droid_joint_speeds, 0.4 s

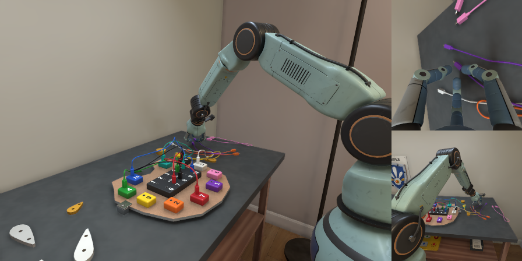R joints 19 45 82 108 -17 96, 632 -322 802, 44 -50 -74, -49 56 -67, 22, tips 0 -19 147, 16 10 147, -16 10 147. Torso joints 189. Base. Camera 34 569 1143, 53 -80 -27, -83 -56 3

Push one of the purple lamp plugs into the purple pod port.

[0.04, 0.06, -0.08, 0.07, 0.06, -0.14, 0.84, 0.000, 0.000, 0.000, 0.000, 0.000, 0.000, 0.000, 0.000, 0.000, 0.000, 0.000, 0.000, 0.000]
